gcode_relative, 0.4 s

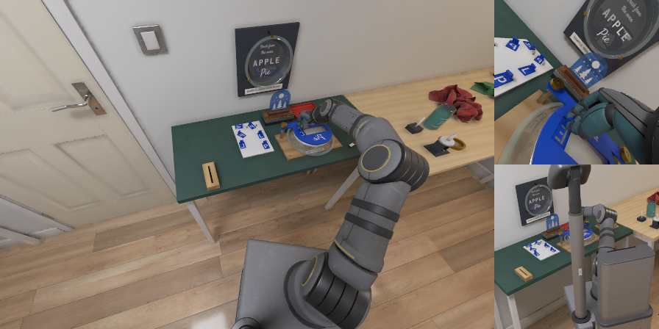R 662 14 896, 7 3 -100, 92 39 7, 1, tips 12 32 104, 20 45 105, 5 47 105. Base. Camera 13 168 1460, 59 8 -80, 13 -99 0

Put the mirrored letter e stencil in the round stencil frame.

G91 G1 X0.0 Y0.0 Z0.0 A0.0 B0.0 C0.0 S10.4
M100 (thumb) 0.1 -6.5 0.6
M100 (index) 0.1 6.2 0.3
M100 (middle) 0.1 6.1 0.4
